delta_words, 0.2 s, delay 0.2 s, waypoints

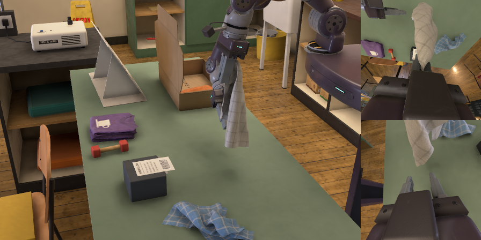R 167 690 1284, 20 65 -74, -97 0 -26, 45. L 120 477 1168, -20 98 -5, 28 0 -96, 6. Base. Camera 815, 0 47 89, 100 1 0

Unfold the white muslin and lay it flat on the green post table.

R right 5 down 5 near 8 tipaway 1 close 2 L right 0 tipaway 0 close 5 B500500500
